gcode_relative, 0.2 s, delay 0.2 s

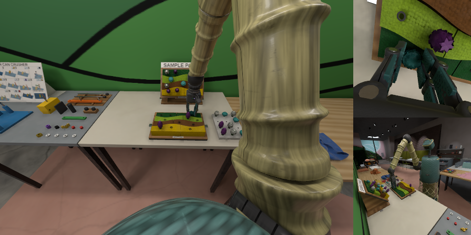R 616 -412 58, 0 1 -100, 49 87 1, 32. Base. Head -28 41. Camera 125 -40 535, 67 -35 -66, -47 -88 0

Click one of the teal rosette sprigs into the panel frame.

G91 G1 X0.6 Y0.5 Z3.1 A0.0 B0.0 C0.0 S43.2
